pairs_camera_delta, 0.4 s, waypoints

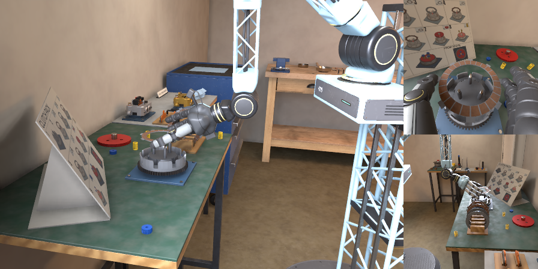R -115 1 1231, -88 35 32, 22 -29 93, 143, tips 0 -85 176, 30 94 176, 0 81 179, -30 94 176. Base. Camera 1353, 3 -95 -30

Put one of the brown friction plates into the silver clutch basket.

position x=+0 y=+7 z=+2 rotation rx=+0.0 ry=-0.1 rz=-0.1 grip=-14 thumb thumb_x=+0 thumb_y=+15 thumb_z=+4 index index_x=+0 index_y=+0 index_z=+0 middle middle_x=+0 middle_y=-25 middle_z=+4 ring ring_x=+0 ring_y=+0 ring_z=+0 | base forward=+0 left=+0 turn_left=+0.0
